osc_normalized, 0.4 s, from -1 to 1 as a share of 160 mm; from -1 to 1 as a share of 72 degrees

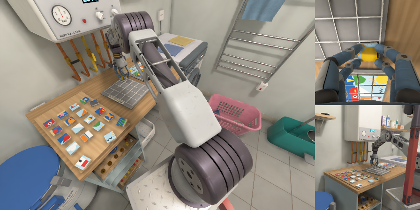R 1044 -26 847, 0 -1 -100, 89 45 0, 28, tips 18 -21 147, 18 23 147, -18 23 147, -18 -24 147. Base. Camera 291 148 1345, 56 -35 -75, -53 -85 0

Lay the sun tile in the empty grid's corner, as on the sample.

[0.040, 0.008, -0.033, 0.000, 0.000, 0.000, 0.79, 0.000, 0.000, 0.000, 0.000, 0.000, 0.000, 0.000, 0.000, 0.000, 0.000, 0.000, 0.000, 0.000, 0.000, 0.000]
